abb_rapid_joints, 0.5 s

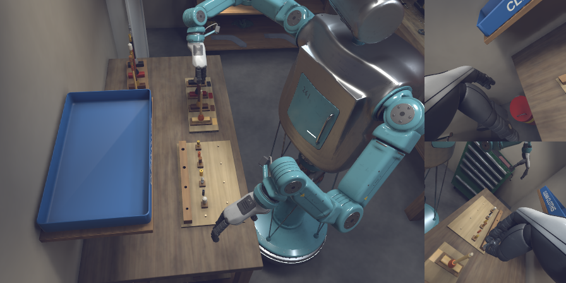R joints 43 87 -43 111 116 -63 -55, 370 -354 273, 0 0 -100, 34 94 0, 2, tips 14 37 124, 24 52 126, 6 56 125. L joints 43 17 -10 108 18 -106 15, 537 247 292, 0 0 -100, -100 0 0, 96, tips 15 12 123, 21 -106 124, 4 -106 125. Torso joints 396. Base. Camera 782 552 1104, -30 -56 -77, -90 43 4
T_ROB_R: MoveAbsJ [42.6,87.3,-42.6,111.2,116.3,-63.1,-54.6], vmax, fine, tool0;
T_ROB_R: g_MoveTo 2.4;
T_ROB_R: Set_thumb [14.5,36.6,123.9];
T_ROB_R: Set_index [24.2,52.3,125.7];
T_ROB_R: Set_middle [6.4,55.8,125.5];
T_ROB_L: MoveAbsJ [42.5,17.1,-10.0,107.6,17.8,-105.7,14.8], vmax, fine, tool0;
T_ROB_L: g_MoveTo 96.0;
T_ROB_L: Set_thumb [15.2,12.0,123.1];
T_ROB_L: Set_index [21.2,-105.7,124.2];
T_ROB_L: Set_middle [4.1,-106.2,125.3];
Set_torso [395.8];
Set_base [0.0,0.0,0.0];

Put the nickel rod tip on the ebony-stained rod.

T_ROB_R: MoveAbsJ [39.3,95.4,-45.4,97.2,130.8,-73.1,-84.1], vmax, fine, tool0;
T_ROB_R: g_MoveTo 0.0;
T_ROB_R: Set_thumb [16.3,48.3,120.0];
T_ROB_R: Set_index [22.8,46.9,124.1];
T_ROB_R: Set_middle [5.7,47.8,121.5];
T_ROB_L: MoveAbsJ [42.5,17.1,-10.1,107.6,17.7,-105.7,14.8], vmax, fine, tool0;
Set_base [-0.2,-0.1,0.0];
